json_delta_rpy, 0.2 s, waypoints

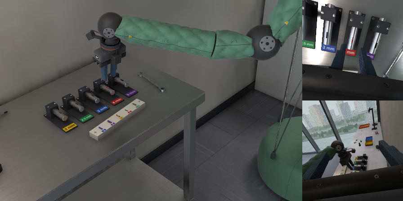R 916 86 431, 48 87 -7, 87 -48 -6, 110. L 971 385 103, 15 -14 -98, -71 -70 -1, 29. Camera 767 1635 863, 4 -82 -57, -100 -1 -4

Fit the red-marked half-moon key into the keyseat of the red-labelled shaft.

{"right": {"position": {"x": 1.2, "y": 0.1, "z": -1.0}}, "left": {"position": {"x": -5.1, "y": 10.0, "z": 15.0}, "rotation": {"roll": -6.4, "pitch": -6.2, "yaw": 0.3}, "grip": 0.35}}
